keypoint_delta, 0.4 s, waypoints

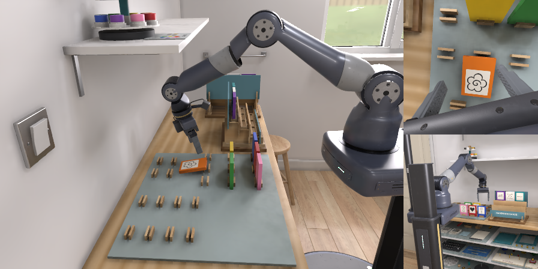R -36 476 991, 28 96 9, 29 0 -96, 88. Base. Camera 581, -1 40 91, 100 2 0

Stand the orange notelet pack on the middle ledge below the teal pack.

R454552505561493479484493469 B500500500
